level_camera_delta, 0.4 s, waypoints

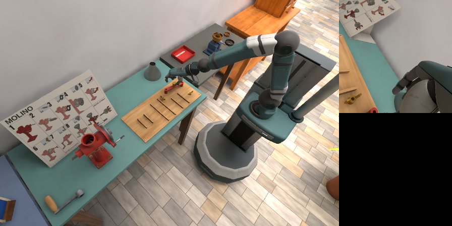R 87 825 766, -21 98 7, -94 -22 25, 25, tips 15 19 124, 15 74 125, 6 43 74. Base. Camera 944, 8 83 55, 100 -9 0

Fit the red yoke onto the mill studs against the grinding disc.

R542509559531479482501t500500500i500500500m500500500 B500500500
